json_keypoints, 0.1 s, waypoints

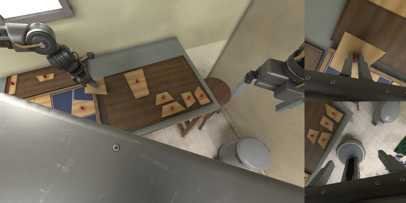R 370 -210 327, 0 1 -100, -8 -100 -1, 110. L 404 420 89, 16 -14 -98, -63 -77 0, 15. Base. Camera 111 19 666, 44 14 -89, 30 -95 0
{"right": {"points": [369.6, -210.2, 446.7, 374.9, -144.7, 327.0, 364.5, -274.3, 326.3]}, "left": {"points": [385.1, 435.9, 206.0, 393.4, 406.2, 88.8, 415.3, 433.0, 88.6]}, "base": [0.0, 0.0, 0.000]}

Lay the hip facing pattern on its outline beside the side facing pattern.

{"right": {"points": [370.2, -209.8, 446.6, 374.1, -144.9, 326.6, 365.3, -274.6, 326.6]}, "left": {"points": [352.3, 498.1, 191.0, 363.6, 470.7, 73.9, 381.3, 493.2, 73.8]}, "base": [-0.2, 0.0, 0.000]}
